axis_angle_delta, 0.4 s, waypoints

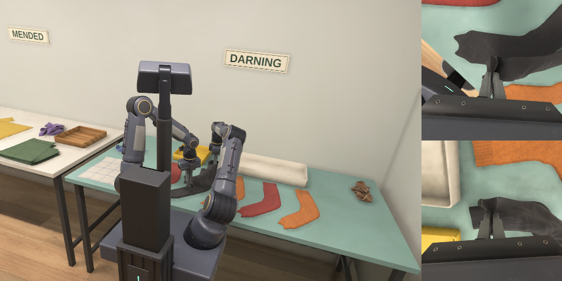R 608 -37 106, 0 0 -100, -98 -19 0, 4. L 361 42 105, 0 0 -100, 72 -70 0, 4. Base. Camera -788 -362 861, 89 23 -40, 28 -96 8

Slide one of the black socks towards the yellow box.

right position: 0.1 2.2 -4.5; rotation: -0.04 0.17 -0.99 0.5; gripper: 0.5
left position: 0.1 2.1 -4.4; rotation: -0.49 -0.85 0.20 0.1; gripper: 0.5
base: 0.0 0.0 0.0
